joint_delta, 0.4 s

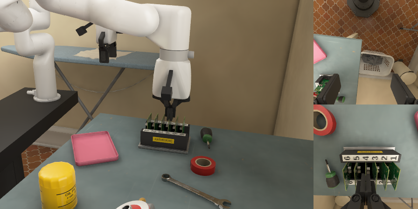R joints -142 -49 135 64 32 79 92, 700 -181 104, 0 0 -100, -100 7 0, 1. L joints 24 5 13 102 -1 74 -142, 462 30 207, 0 0 -100, 0 100 0, 89. Camera 743 -937 405, -10 93 -35, 99 12 3

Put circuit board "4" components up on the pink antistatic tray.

R477504486413500581514499
